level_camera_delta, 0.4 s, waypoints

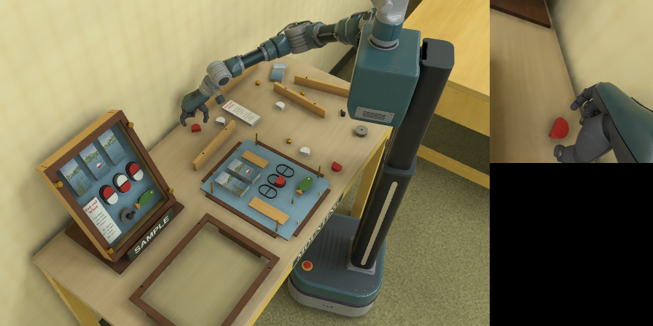R -186 1280 1249, 0 100 0, -97 0 -25, 40, tips 15 9 124, 15 85 125, 6 43 74, -10 40 66, -22 40 59. Base. Camera 1326, 0 77 63, 100 0 0

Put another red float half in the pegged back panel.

R499503501501500500501t500499500i500500500m500500499r500500499l500500499 B500500500
